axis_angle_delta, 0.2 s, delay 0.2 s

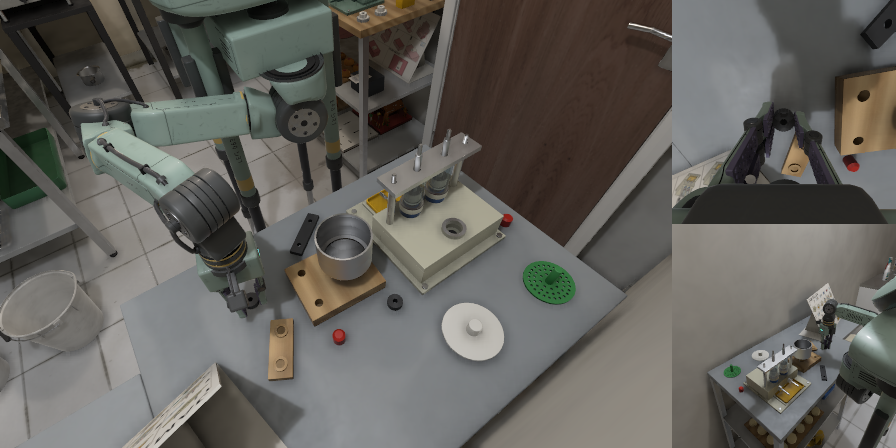R 529 -260 46, 0 0 -100, 19 98 0, 25. Base. Camera 868 -249 609, -56 27 -78, 50 86 -6

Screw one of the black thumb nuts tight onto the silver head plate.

position: 1.3 5.6 9.1; rotation: 0.09 0.27 0.96 5.7; gripper: 0.0
base: 0.0 0.0 0.0
